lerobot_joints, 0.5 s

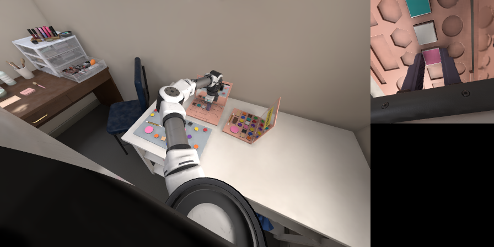R joints -44 92 105 64 -99 -77 -108, 867 149 26, 0 0 -100, 100 -1 0, 25. Torso joints 618. Base. Camera 238 32 623, 56 27 -78, 43 -90 0
{"j1.pos": -44.3, "j2.pos": 92.4, "j3.pos": 105.4, "j4.pos": 64.0, "j5.pos": -98.9, "j6.pos": -77.2, "j7.pos": -107.8, "grip.pos": 23, "t1.pos": 618.1, "forward.pos": 0.0, "left.pos": 0.0, "turn_left.pos": 0.0}

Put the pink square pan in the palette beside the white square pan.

{"j1.pos": -44.3, "j2.pos": 92.4, "j3.pos": 105.4, "j4.pos": 64.0, "j5.pos": -98.9, "j6.pos": -77.2, "j7.pos": -108.3, "grip.pos": 37, "t1.pos": 618.0, "forward.pos": -0.2, "left.pos": 0.2, "turn_left.pos": 0.0}
